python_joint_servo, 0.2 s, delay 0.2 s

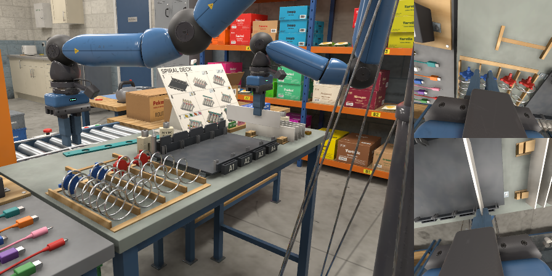R joints -23 -3 114 0 -112 23, 383 -90 988, -1 -1 -100, 0 -100 1, 3. L joints 27 39 49 0 -89 -27, 590 482 971, 0 0 -100, 1 -100 0, 17. Torso joints 830. Base. Camera -222 920 1219, 61 -74 -27, -77 -64 1
right.servo_j([-0.396, -0.046, 1.991, -0.004, -1.952, 0.393])
right.gripper.move(0.003)
left.servo_j([0.480, 0.689, 0.862, -0.002, -1.552, -0.471])
left.gripper.move(0.017)
torso.move(0.830)
base.move(0.000, 0.000, 0.000)

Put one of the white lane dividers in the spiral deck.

right.servo_j([-0.633, 0.081, 1.834, 0.005, -1.919, 0.634])
right.gripper.move(0.000)
left.servo_j([0.480, 0.689, 0.861, -0.002, -1.551, -0.472])
